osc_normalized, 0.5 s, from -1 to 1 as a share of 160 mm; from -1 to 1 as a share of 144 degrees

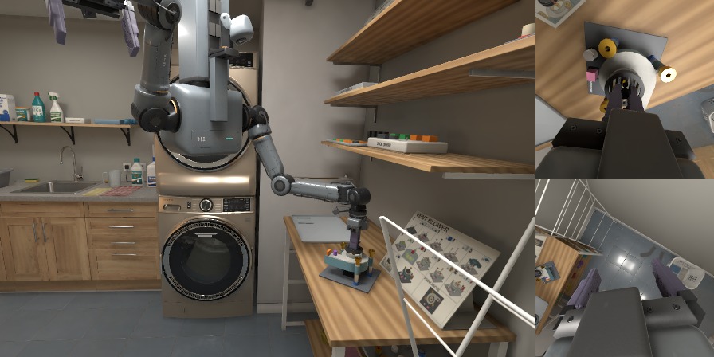R 507 -500 1645, 43 0 -90, 0 -100 0, 94. L 533 381 1034, 0 0 -100, 18 -98 0, 14. Base. Camera 1054 -633 1515, -71 68 -19, 69 72 3

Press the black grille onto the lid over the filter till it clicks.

[0.000, 0.000, 0.000, 0.000, 0.000, 0.000, -1.00, 0.000, -0.002, -0.019, 0.001, 0.001, 0.002, 1.00, 0.000, 0.000, 0.000]
